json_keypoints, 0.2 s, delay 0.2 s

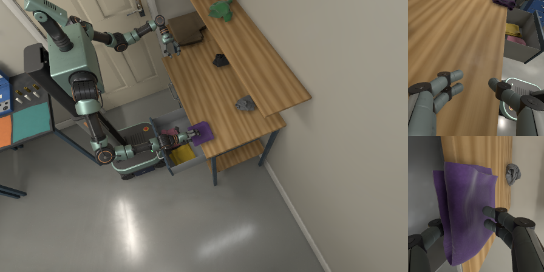R 519 -409 824, 86 10 -50, 51 -1 86, 51, tips 0 -49 146, 12 18 147, -12 20 147. L 579 219 910, 9 -72 -68, -96 -24 12, 39, tips 0 28 145, 12 -28 146, -12 -27 147. Base. Camera 413 -1068 2148, 10 43 -90, 94 -35 -6
{"right": {"points": [416.0, -421.2, 884.2, 501.1, -408.4, 793.3, 537.1, -409.0, 854.6], "thumb": [0.0, -49.2, 145.8], "index": [11.5, 18.1, 146.9], "middle": [-11.5, 19.8, 146.5]}, "left": {"points": [567.5, 305.6, 991.9, 550.6, 211.6, 913.5, 607.1, 225.6, 906.5], "thumb": [0.0, 28.2, 145.3], "index": [11.5, -27.6, 146.4], "middle": [-11.5, -27.4, 146.5]}, "base": [0.0, 0.0, 0.000]}

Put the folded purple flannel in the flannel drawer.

{"right": {"points": [413.1, -420.9, 879.3, 500.3, -408.1, 791.9, 532.1, -408.6, 846.2], "thumb": [0.0, -49.2, 145.9], "index": [11.5, 8.7, 147.0], "middle": [-11.5, 11.9, 146.6]}, "left": {"points": [567.4, 305.5, 992.0, 550.5, 211.5, 913.6, 606.9, 225.5, 906.6], "thumb": [0.0, 28.0, 145.3], "index": [11.5, -28.5, 146.6], "middle": [-11.5, -27.4, 146.6]}, "base": [0.1, 0.0, 0.000]}
